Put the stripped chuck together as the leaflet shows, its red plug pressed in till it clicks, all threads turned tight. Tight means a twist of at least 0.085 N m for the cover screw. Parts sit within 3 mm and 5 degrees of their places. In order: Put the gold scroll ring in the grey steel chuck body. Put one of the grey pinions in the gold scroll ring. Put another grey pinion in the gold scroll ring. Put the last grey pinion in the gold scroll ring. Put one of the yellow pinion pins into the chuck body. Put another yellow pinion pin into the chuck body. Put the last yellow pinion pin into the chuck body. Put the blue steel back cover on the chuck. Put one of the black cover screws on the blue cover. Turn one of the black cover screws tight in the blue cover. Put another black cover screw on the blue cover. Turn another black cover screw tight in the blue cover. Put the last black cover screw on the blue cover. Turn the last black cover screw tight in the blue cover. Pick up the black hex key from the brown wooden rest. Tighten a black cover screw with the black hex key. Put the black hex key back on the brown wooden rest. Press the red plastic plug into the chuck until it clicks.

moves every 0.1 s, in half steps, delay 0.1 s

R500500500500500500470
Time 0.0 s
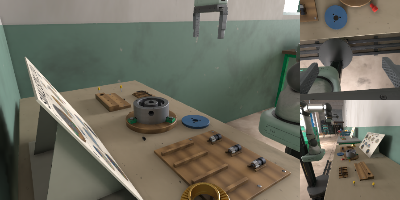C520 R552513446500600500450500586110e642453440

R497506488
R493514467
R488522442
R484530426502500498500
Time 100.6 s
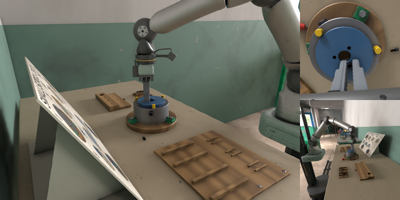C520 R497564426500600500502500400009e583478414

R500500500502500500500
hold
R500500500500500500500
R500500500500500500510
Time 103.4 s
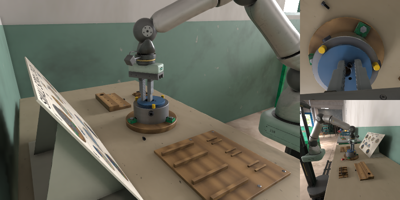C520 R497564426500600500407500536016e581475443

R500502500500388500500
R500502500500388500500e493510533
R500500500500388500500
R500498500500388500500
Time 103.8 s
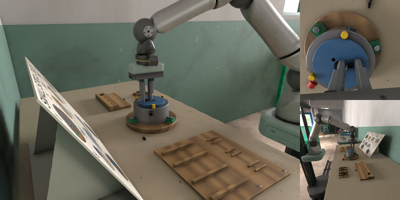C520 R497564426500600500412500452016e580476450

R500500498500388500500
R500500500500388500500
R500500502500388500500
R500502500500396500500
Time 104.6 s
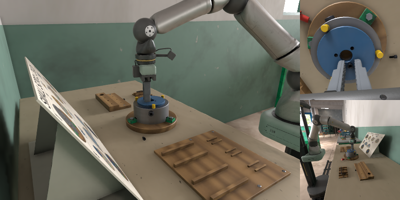C520 R497564426500600500518500402016e578481459

R500500500500500500484
hold
hold
hold
R500500500500526500500
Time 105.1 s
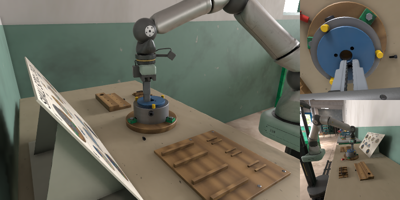C520 R497564426500600500518500402008e578481459

R500500500500572500500
R500500500500602500500
R500500500500610500500
R500500500500610500500
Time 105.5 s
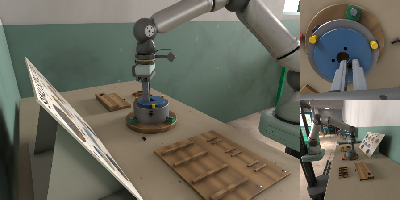C520 R497564426500600500472500404008e578479456

R500500500502612500500
R500500502502612500500e504492476
R500500502500612500500
R500500502500612500500
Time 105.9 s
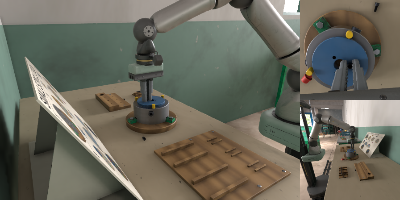C520 R497564426500600500414500449008e580476450

R500500502500612500500
R500500502500612500500
R502500502500612500500
R502500502500612498500
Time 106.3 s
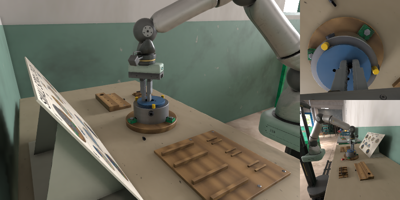C520 R497564426499600500405500531008e581475444

R502500500500612498500
R502500500502612498500
R502500500500612500500
R502500500500612500500
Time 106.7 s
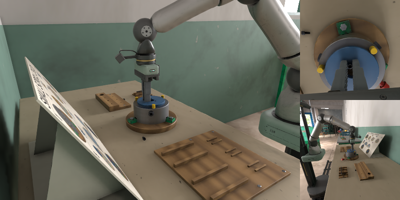C520 R497564426500600500472500596008e581474438

R502500500500610498500
R502500500500610498500
R502500500500612500500
R502500500500612500500e502500480
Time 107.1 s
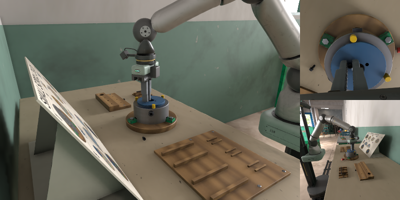C520 R497564426500600500554500584008e582474432

R502500500500612500500
R502500500500612500500
R502500500500612500500
R500500500500612500500
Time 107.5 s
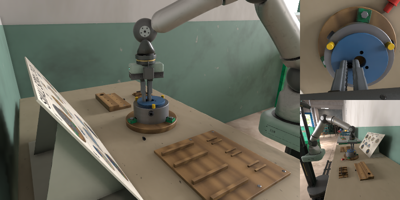C520 R497564426500600500599500514008e582474426

R500500500500612500500
R500500500500612500500
R500500500500612500500
R500500500500612500500
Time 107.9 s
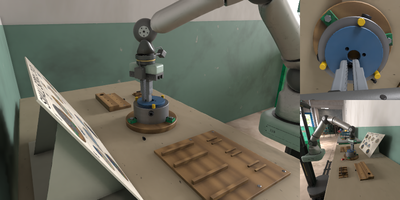C520 R497564426500600500575500434008e582476420

R500500500500612500500
R500500500500586500500
R500500500500540500500
hold
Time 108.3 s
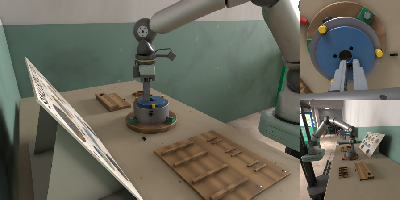C520 R497564426500600500508500400009e582478414

R500500500500502500500
hold
hold
R500500500500500500513
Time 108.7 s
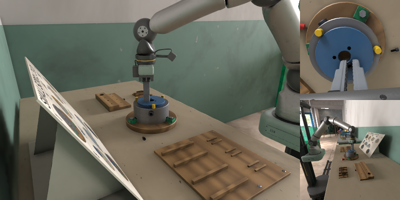C520 R497564426500600500503500400009e582478414

hold
hold
hold
R500490500502496500500
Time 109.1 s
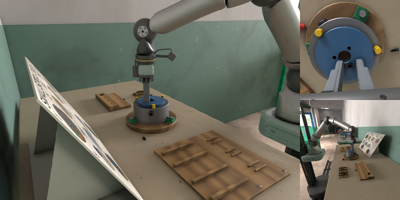C520 R497564426500600500502500400022e582478414

R500472498502490500500
R501462494500470500500
R499468490502442500500
R499478488504418500500
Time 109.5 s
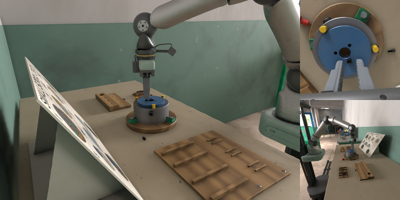C520 R497559425500600500514500401022e584476415

R500484484502406498500
R498488484502400498500
R498492482504400498500
R500494478504400498500
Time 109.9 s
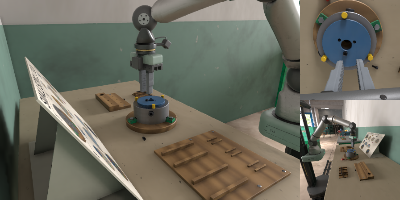C520 R497555422499600502574502433022e585474418

R498496478504398496500
R498498478504398496500e496498518
R499500474504400496500
R499502474505400494500
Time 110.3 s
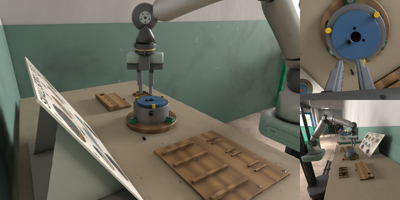C520 R497554417498600505600502504022e585473421

R499504472505400494500
R499508474505400494500
R499508474505398494500
R497512472505398492500
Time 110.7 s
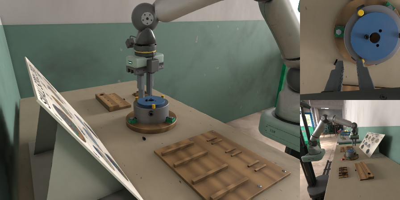C520 R496555411497600507569497572022e584474423

R499514472507400493500
R499516472507400493500
R499516474505400490500
R498520476505400490500
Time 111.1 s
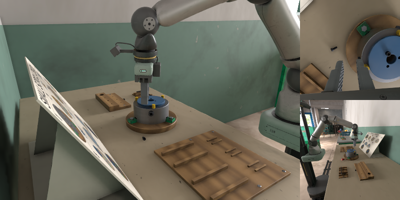C520 R496558405496599510498490600022e582475423

R498524476507400491500
R498524478507400491500
R498524480507400489500
R500528482507400489500
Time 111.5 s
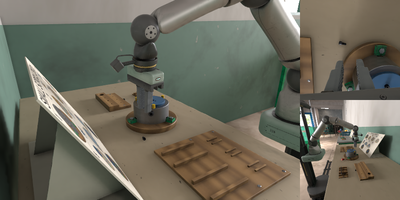C520 R496562400496599511429489569022e579478425

R500530482507400489500
R500532484507406489500
R499534486505418488500
R499536490505438492500e481518512
